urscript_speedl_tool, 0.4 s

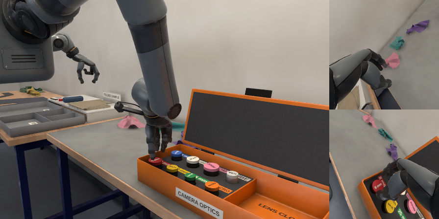R -26 297 769, -1 100 -1, 30 1 95, 49, tips 17 14 124, 27 79 125, 6 79 125, -13 40 67. L -381 134 1309, 0 100 1, -91 0 -42, 39, tips 17 -18 124, 26 -74 125, 6 -75 125, -13 -41 67. Camera 397, 0 21 98, 100 0 0

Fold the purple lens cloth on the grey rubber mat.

speedl(in_tool([0.010, 0.029, -0.014, -0.05, 0.02, -0.01]), a=5) # right
rq_move(126) # right
set_thumb([0.000, 0.000, 0.000]) # right
set_index([0.000, 0.000, 0.000]) # right
set_middle([0.000, 0.000, 0.000]) # right
set_ring([0.000, 0.000, 0.000]) # right
speedl(in_tool([0.136, -0.116, 0.072, 0.02, 0.00, 0.39]), a=5) # left
rq_move(196) # left
set_thumb([0.003, -0.032, -0.009]) # left
set_index([-0.001, 0.017, -0.004]) # left
set_middle([0.000, 0.016, -0.006]) # left
set_ring([0.000, 0.000, -0.006]) # left
